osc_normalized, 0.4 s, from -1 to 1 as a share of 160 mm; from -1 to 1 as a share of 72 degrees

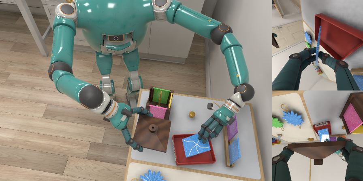R 715 22 977, 29 66 -69, -92 40 0, 110, tips 0 -65 145, 12 60 146, -12 63 147. L 748 264 883, 47 -70 -54, 8 64 -76, 0, tips 0 8 144, 12 -7 147, -12 -7 146. Base. Camera 1018 -67 1691, -55 11 -83, 17 98 1

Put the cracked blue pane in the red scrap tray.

[0.000, 0.000, 0.000, 0.000, 0.000, 0.000, -0.50, 0.000, 0.000, 0.000, 0.000, 0.000, 0.000, 0.000, 0.000, 0.000, -0.006, -0.038, -0.173, 0.000, 0.000, 0.000, 1.00, 0.000, 0.009, 0.006, 0.000, 0.008, -0.006, 0.000, 0.008, -0.005, 0.000, 0.000, 0.000]
